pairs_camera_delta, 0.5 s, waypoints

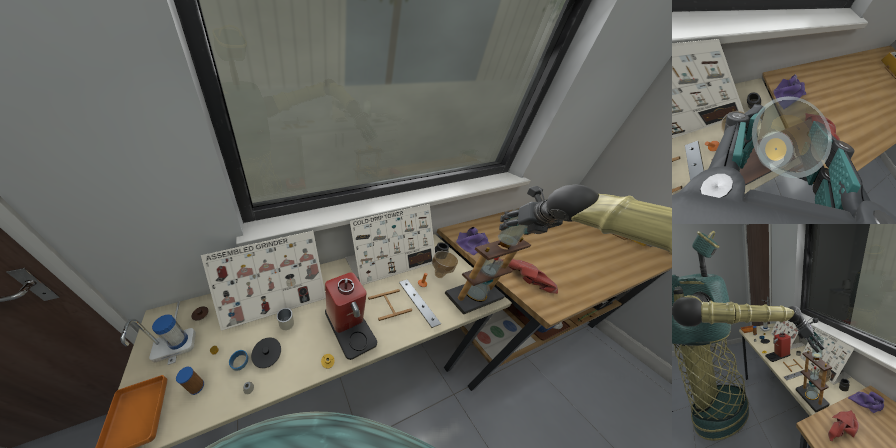R 603 2 750, 20 22 95, 95 19 -24, 59. Base. Camera 842, 0 -80 -60

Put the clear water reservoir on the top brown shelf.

position x=+0 y=+10 z=+7 grip=-9 | base forward=+0 left=+0 turn_left=+0.0
